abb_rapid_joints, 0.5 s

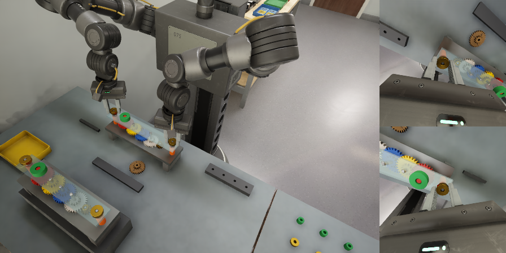R joints 118 20 -109 119 -70 19 150, 447 -137 133, 0 0 -100, 61 -79 0, 28. L joints 129 15 -124 121 -52 21 -150, 441 133 132, 0 0 -100, 32 -95 0, 28. Torso joints 679. Base. Camera 880 427 774, -60 -32 -73, -53 84 7
T_ROB_R: MoveAbsJ [118.5,20.3,-108.8,118.9,-69.7,19.4,149.8], vmax, fine, tool0;
T_ROB_R: g_MoveTo 28.2;
T_ROB_L: MoveAbsJ [128.8,15.1,-124.3,120.8,-52.1,21.4,-150.0], vmax, fine, tool0;
T_ROB_L: g_MoveTo 28.2;
Set_torso [679.2];
Set_base [0.0,0.0,0.0];

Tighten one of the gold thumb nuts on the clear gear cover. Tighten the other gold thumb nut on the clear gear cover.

T_ROB_R: MoveAbsJ [118.8,20.1,-109.1,118.8,-69.4,19.6,131.7], vmax, fine, tool0;
T_ROB_R: g_MoveTo 43.2;
T_ROB_L: MoveAbsJ [127.9,15.7,-123.0,120.7,-53.7,21.1,-132.0], vmax, fine, tool0;
T_ROB_L: g_MoveTo 43.2;
Set_base [0.1,0.0,0.0];
